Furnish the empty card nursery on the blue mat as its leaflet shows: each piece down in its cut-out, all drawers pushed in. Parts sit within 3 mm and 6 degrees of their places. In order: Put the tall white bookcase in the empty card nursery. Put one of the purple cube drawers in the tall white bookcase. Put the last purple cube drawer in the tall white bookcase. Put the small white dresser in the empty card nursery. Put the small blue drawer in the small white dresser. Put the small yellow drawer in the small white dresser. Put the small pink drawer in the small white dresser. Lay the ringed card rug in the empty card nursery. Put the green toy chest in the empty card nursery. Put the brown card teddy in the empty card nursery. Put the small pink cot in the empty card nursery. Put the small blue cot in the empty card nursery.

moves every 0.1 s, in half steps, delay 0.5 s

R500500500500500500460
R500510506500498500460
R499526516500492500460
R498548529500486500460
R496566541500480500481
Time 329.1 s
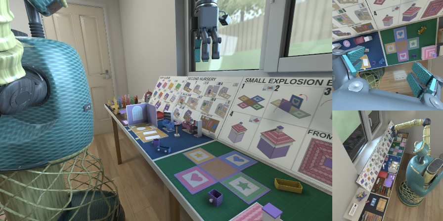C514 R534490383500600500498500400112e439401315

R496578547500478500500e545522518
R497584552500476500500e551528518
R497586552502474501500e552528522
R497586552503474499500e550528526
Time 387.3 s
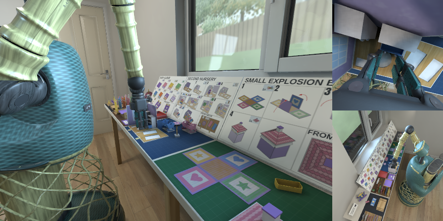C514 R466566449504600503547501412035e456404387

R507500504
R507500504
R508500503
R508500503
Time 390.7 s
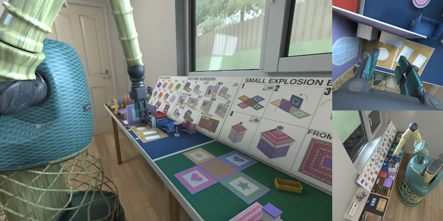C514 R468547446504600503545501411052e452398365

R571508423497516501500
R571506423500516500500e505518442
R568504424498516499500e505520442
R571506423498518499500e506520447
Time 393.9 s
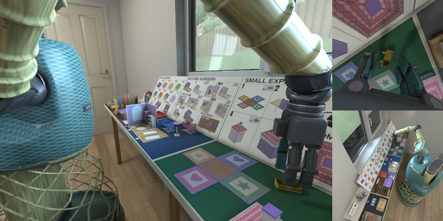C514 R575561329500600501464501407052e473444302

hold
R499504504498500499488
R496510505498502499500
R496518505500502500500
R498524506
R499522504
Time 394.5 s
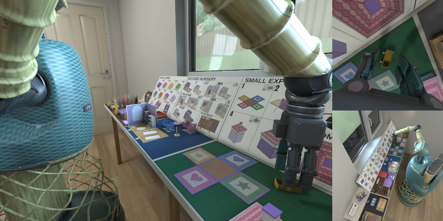C514 R575561329500600501464501407051e473444302

R499512502
R500504500
R500502500
hold
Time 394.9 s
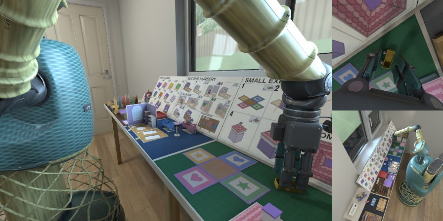C514 R574566331500600501463501407040e474445303

hold
hold
R499500502500502500487
hold
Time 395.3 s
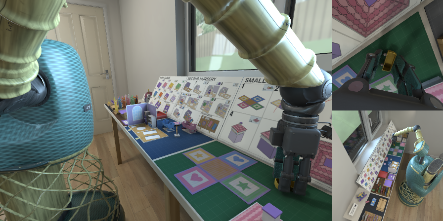C514 R574567330500600501463501407040e475446303

R500500500500500500500
hold
R500494500
R499484502500500500496
R497476501
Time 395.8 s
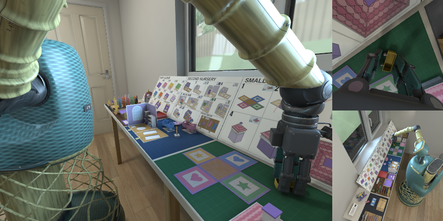C514 R574567331500600501462501407029e475446304

R498472499
R500478500e494494494
hold
hold
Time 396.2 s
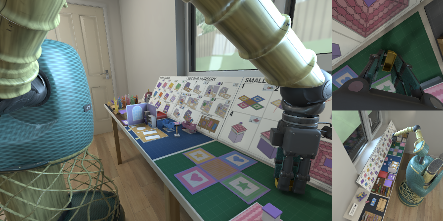C514 R574566330500600501462501407029e475445304

hold
hold
R497478503500498500500
R490458509500494500500
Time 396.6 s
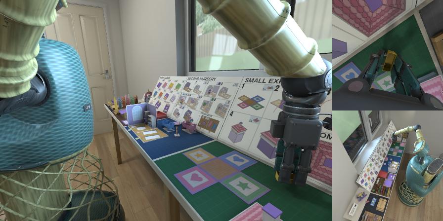C514 R574561330500600501462501407029e473443303

R473452529500484500500
R453462549500474500500
R442480563499466502500e474470495
R437492567499462502500e479478495
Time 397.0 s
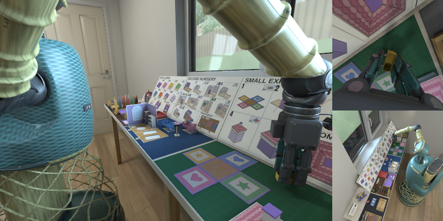C514 R574560331500600501463501407029e473442303

R437498567499462502500e482480498
R437498567502462501500
R436498569502462501500
R435500566501464503500
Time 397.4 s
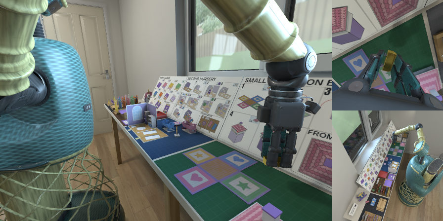C514 R565552340500600501480501402029e467435302

R437500567499464502500e492486506
R437498567500462500500
R437500567502462501500
R436498569501462503500
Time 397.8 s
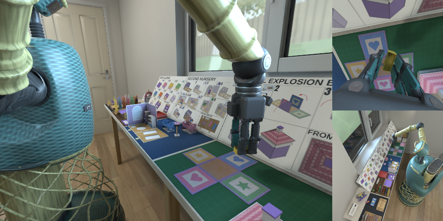C514 R551552355500600501509501400029e463430302

R437498567499462502500e500490513
R437498567500462500500e502492513
R437500567502462501500e505492516
R437500567501464503500e505492521
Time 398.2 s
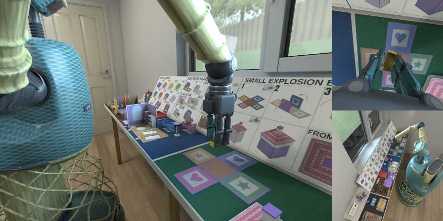C514 R536552371500600500540500408029e462427304

R437502567499464502500e509494524
R437506565500462500500
R444528559502466501500
R453552549501474503500
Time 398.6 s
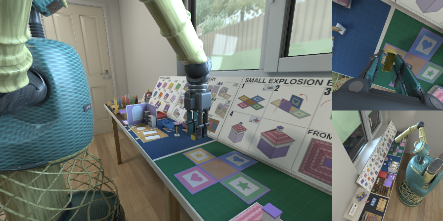C514 R524552384500600500562500422029e462424308

R472554531501484503500
R489542513e525520515
R497526501e516514503
R500516500501500498500e509508503
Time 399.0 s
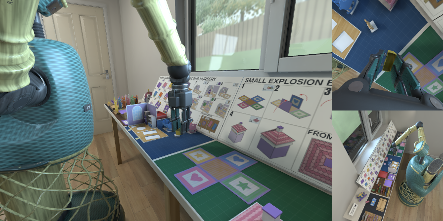C514 R510555398500600499581500441029e465422316

R500508500e503502503
hold
hold
hold
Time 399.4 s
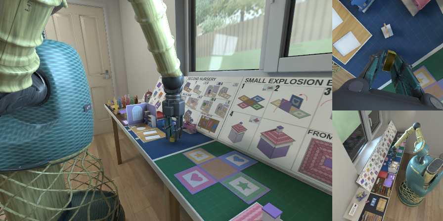C514 R506564402499600500585501447029e471426320

hold
R502502501
R500506500
R500508500
R499506502
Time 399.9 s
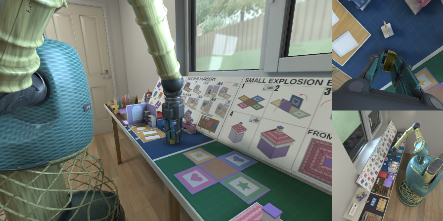C514 R507565402500600500585500447029e471426321

R499504502
R500504500
hold
R500500500
hold
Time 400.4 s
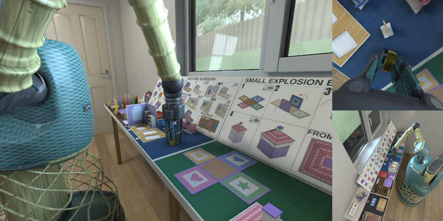C514 R507567402500600500585500447029e472427322

hold
hold
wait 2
R500500500500500500525
hold
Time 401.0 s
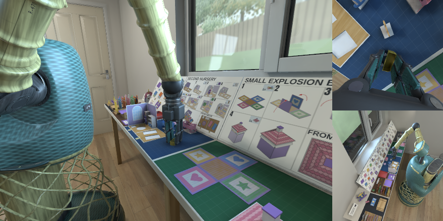C514 R507567402500600500585500447029e472427322

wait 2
R500498500500502500500
R497488501500512500500
R495480502500524500500
R492478506500542500500
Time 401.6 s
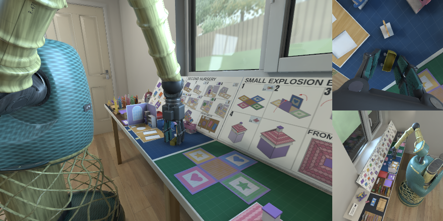C514 R507567402500600500585500447054e472427322

R491484507500558500500e482466528
R491488507501568498500e481462536
R489492507501572498500
R487492506501572498500
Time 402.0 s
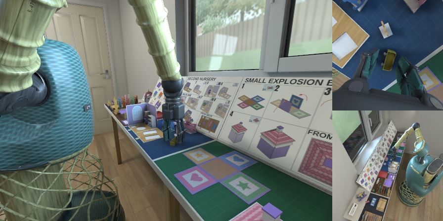C514 R506565402500600500580500440054e470424323

R487494508501572498500e476458557
R489494509501572498500
R489496507501572498500
R489496507498570499500
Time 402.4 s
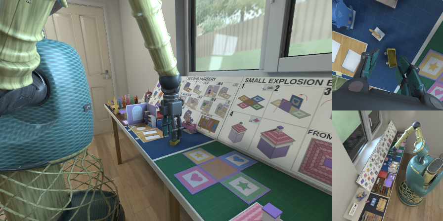C514 R504562404501600501542500409054e466416331

R489496507498566499500e477472566
R492498504501552498500
R495500502500534500500
R497498501500518500500
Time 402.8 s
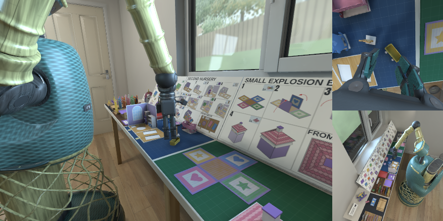C514 R501561406503600500482501402054e460407345

R499500502500510500500
hold
hold
hold
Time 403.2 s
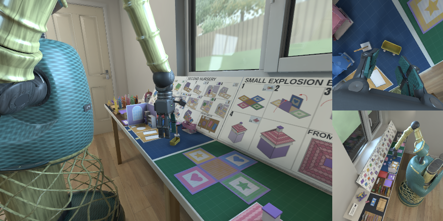C514 R500561406503600499451501413054e456402357

hold
hold
hold
hold
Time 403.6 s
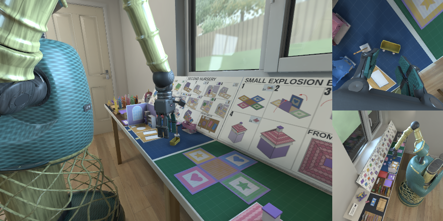C514 R500561407503600499447501415054e456401358

R497506503500500500492
R496514505
R496522505
R499528504
R499522502
R502514501
R503508499
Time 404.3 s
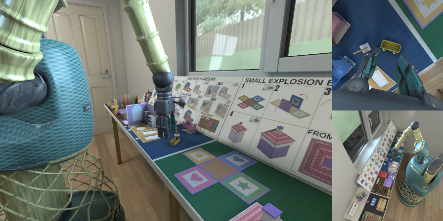C514 R499563407503600499447501415046e457402360

hold
R501502498
hold
hold
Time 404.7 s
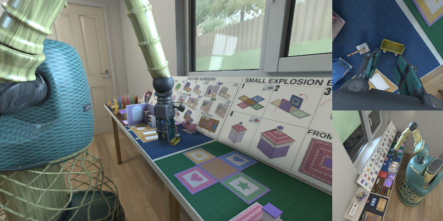C514 R499567408503600499447501415046e459404364

hold
R500498500498498499487
hold
R499500502500500500500
hold
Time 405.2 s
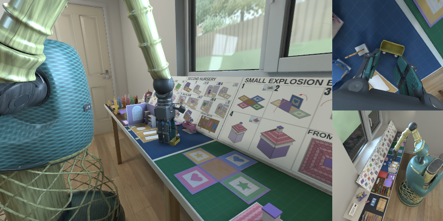C514 R499568407503600499447501415046e460404364

R500494500e500500487
R500486500500500500496
R500478500
R500474500
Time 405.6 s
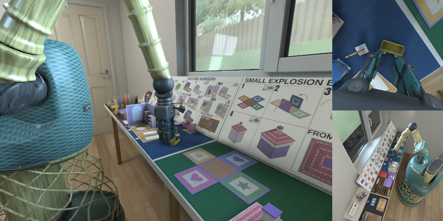C514 R499568407503600498448500415036e460404365

R500478500
hold
hold
R499500502
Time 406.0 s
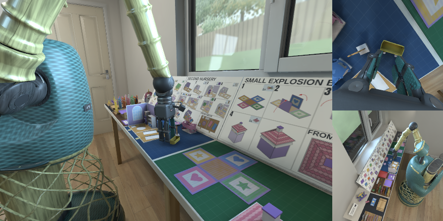C514 R499565407503600499448501415036e458403362

hold
R491496507500494500500
R480490521500484500500
R462482538500470500500
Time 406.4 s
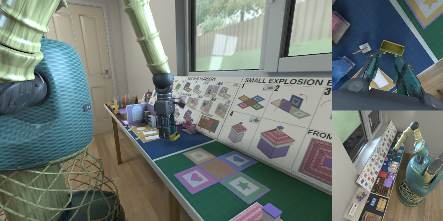C514 R499562407503600499447500415036e457402360

R445474555500458500500e484488499
R433470566500450500500
R428468573501444503500
R426466574501442503500
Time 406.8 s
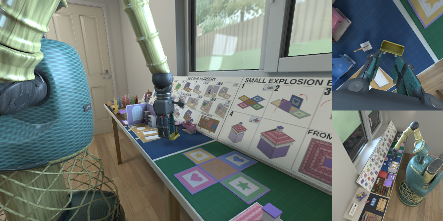C514 R497561410503600499455501411036e456401360

R428466575501442503500e498498495
R426468574501442503500e503502497
R425472576501442503500e509506505
R437498567501450503500e519514525
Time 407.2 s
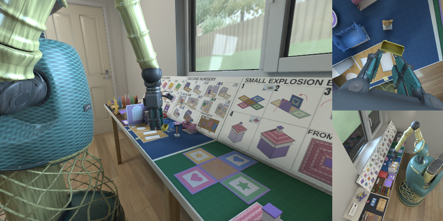C514 R484555423504600500487500401036e451398362

R456540548501464503500e531522557
R479562531501480503500e533526564
R499552516502492501500e525522551
R508532507e516516529
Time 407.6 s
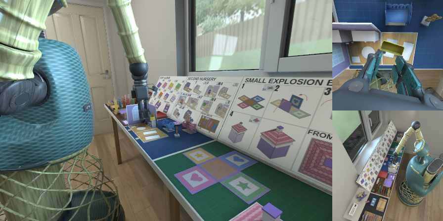C514 R467548439503600501530500405036e450397364

R509518503e509510518
R508510503e505506510
Re501502504
hold
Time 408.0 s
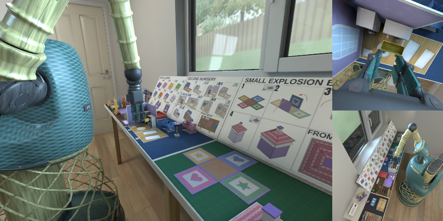C514 R462558447502600502547500412036e456402376

hold
hold
hold
hold
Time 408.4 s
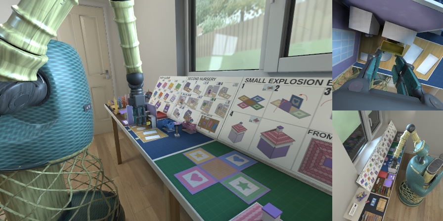C514 R463560447502600502547501412036e458403378

hold
R501502503
R503504503
R506504502
R508502503
R507500504
R507498504
R507498504
